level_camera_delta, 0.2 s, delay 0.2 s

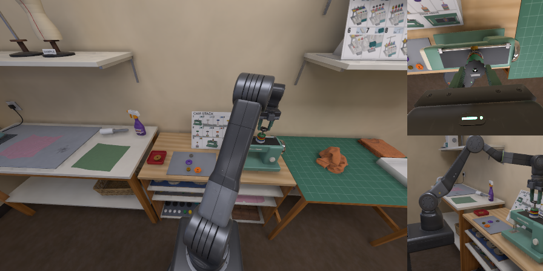R 363 469 672, 0 100 -1, 100 0 -4, 48. Base. Camera 776, 0 62 79, 100 0 0

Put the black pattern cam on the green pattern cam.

R500523499500500500490 B500500500
